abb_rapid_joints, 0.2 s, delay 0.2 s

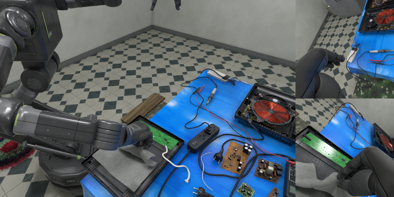R joints 27 80 -41 80 129 -48 -73, 438 -480 107, 10 10 -99, 70 70 14, 0, tips 15 41 125, 22 53 126, 4 51 126, -13 47 122, -27 49 110. L joints 95 1 -49 66 40 -104 45, 600 -3 447, -1 0 -100, -100 0 1, 96, tips 15 12 123, 21 -106 124, 4 -106 125, -13 -107 122, -28 -104 102. Torso joints 267. Camera 428 -914 667, 8 77 -63, 99 -10 0
T_ROB_R: MoveAbsJ [27.4,79.8,-41.5,80.0,128.6,-47.8,-72.6], vmax, fine, tool0;
T_ROB_R: g_MoveTo 0.0;
T_ROB_R: Set_thumb [15.0,40.5,125.2];
T_ROB_R: Set_index [21.9,53.0,126.5];
T_ROB_R: Set_middle [4.2,51.3,125.7];
T_ROB_R: Set_ring [-13.0,47.5,122.1];
T_ROB_R: Set_little [-27.1,48.9,109.7];
T_ROB_L: MoveAbsJ [94.6,1.2,-49.1,66.4,39.8,-104.3,44.9], vmax, fine, tool0;
T_ROB_L: g_MoveTo 96.0;
T_ROB_L: Set_thumb [15.1,12.0,123.1];
T_ROB_L: Set_index [21.1,-105.7,124.2];
T_ROB_L: Set_middle [4.0,-106.2,125.3];
T_ROB_L: Set_ring [-12.5,-106.9,121.5];
T_ROB_L: Set_little [-28.1,-104.4,102.2];
Set_torso [266.8];

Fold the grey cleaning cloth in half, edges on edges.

T_ROB_R: MoveAbsJ [29.7,78.3,-42.1,80.3,124.3,-48.2,-69.0], vmax, fine, tool0;
T_ROB_R: Set_thumb [16.6,61.8,117.4];
T_ROB_R: Set_index [20.2,40.2,121.6];
T_ROB_R: Set_middle [4.5,46.1,122.9];
T_ROB_R: Set_ring [-13.0,47.4,122.1];
T_ROB_R: Set_little [-27.0,48.9,109.7];
T_ROB_L: MoveAbsJ [94.6,1.2,-49.0,66.5,39.9,-104.4,45.0], vmax, fine, tool0;
